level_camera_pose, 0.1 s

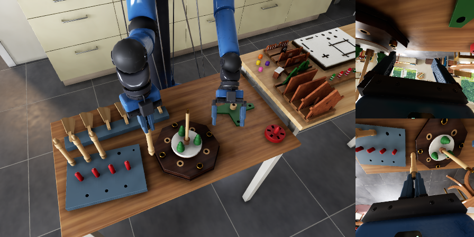R -90 544 391, 8 99 -15, 87 0 50, 9. L 185 708 523, -4 64 -77, 100 1 -5, 94. Base. Camera 1512, -1 79 61, 100 1 0
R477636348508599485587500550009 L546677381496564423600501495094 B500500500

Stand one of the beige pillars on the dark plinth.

R490639346509599486583500556000
